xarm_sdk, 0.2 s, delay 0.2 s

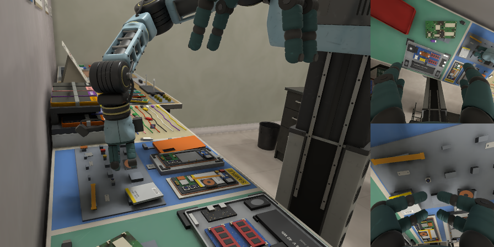R 420 -281 41, -12 8 -99, -52 -86 0, 14, tips 19 -15 109, 19 15 109, -19 15 109, -19 -15 109. L 449 22 350, 0 0 -100, 0 -100 0, 112, tips 19 66 131, 19 -66 131, -19 -66 131, -19 66 131. Base. Camera 726 201 356, -68 -66 -32, -71 70 7
right.set_servo_cartesian([420.5, -280.6, 41.4, -179.9, 8.2, -31.1])
right.set_gripper_position(108)
right.move_thumb(18.6, -15.3, 108.9)
right.move_index(18.6, 15.1, 109.1)
right.move_middle(-18.6, 15.2, 109.1)
right.move_ring(-18.6, -15.3, 109.0)
left.set_servo_cartesian([448.6, 22.0, 350.1, -179.9, 0.0, 0.0])
left.set_gripper_position(850)
left.move_thumb(18.6, 66.1, 131.0)
left.move_index(18.6, -66.1, 131.0)
left.move_middle(-18.6, -66.1, 131.0)
left.move_ring(-18.6, 66.2, 131.0)
base.move(0.0, 0.0, 0.0)

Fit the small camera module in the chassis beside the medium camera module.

right.set_servo_cartesian([430.1, -282.0, 37.2, -180.1, 9.4, -23.0])
right.set_gripper_position(109)
right.move_index(18.6, 15.2, 109.0)
right.move_middle(-18.6, 15.3, 109.0)
right.move_ring(-18.6, -15.4, 108.9)
left.set_servo_cartesian([448.8, 22.1, 350.0, -179.9, 0.0, 0.0])
base.move(-0.3, -0.1, 0.0)
